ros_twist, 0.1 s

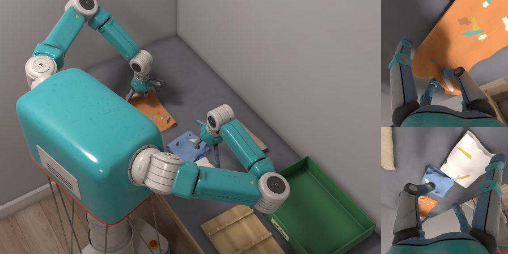R 357 -175 151, 8 30 -95, -93 37 4, 50, tips 0 -32 123, 93 0 111, 0 31 123, -92 0 112. L 424 233 53, 3 10 -99, -25 -96 -11, 1, tips 0 -1 120, 76 0 122, 0 -15 121, -80 0 120. Base. Camera -490 -829 1484, 49 43 -76, 67 -74 2

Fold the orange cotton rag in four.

right_twist: {linear: {x: 0.000, y: 0.000, z: 0.000}, angular: {x: 0.00, y: 0.00, z: 0.00}}
right_gripper: {position: 0.050}
right_thumb: {thumb_x: 0.000, thumb_y: 0.000, thumb_z: 0.000}
right_index: {index_x: 0.000, index_y: 0.000, index_z: 0.000}
right_middle: {middle_x: 0.000, middle_y: 0.000, middle_z: 0.000}
right_ring: {ring_x: 0.000, ring_y: 0.000, ring_z: 0.000}
left_twist: {linear: {x: -0.022, y: -0.063, z: 0.045}, angular: {x: 0.30, y: -0.10, z: -0.01}}
left_gripper: {position: 0.000}
left_thumb: {thumb_x: 0.000, thumb_y: 0.000, thumb_z: 0.000}
left_index: {index_x: 0.000, index_y: 0.000, index_z: 0.000}
left_middle: {middle_x: 0.000, middle_y: 0.000, middle_z: 0.000}
left_ring: {ring_x: 0.000, ring_y: 0.000, ring_z: 0.000}
cmd_vel: {linear: {x: 0.000, y: 0.000}, angular: {z: 0.00}}
